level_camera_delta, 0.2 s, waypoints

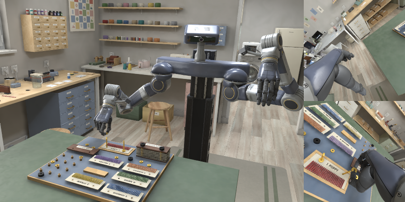R -223 560 1240, 0 100 0, -33 0 -95, 5, tips 19 33 106, 18 61 108, 6 45 63, -10 42 56, -22 42 51. L 430 270 977, 0 100 0, 36 0 93, 96, tips 15 12 123, 21 -106 124, 4 -106 125, -13 -107 122, -28 -104 102. Base. Camera 1482, 1 29 96, 100 -3 0

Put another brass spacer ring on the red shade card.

R500500500500500500495t499510495i502489494m500499501r500501500l500500500 L500500500
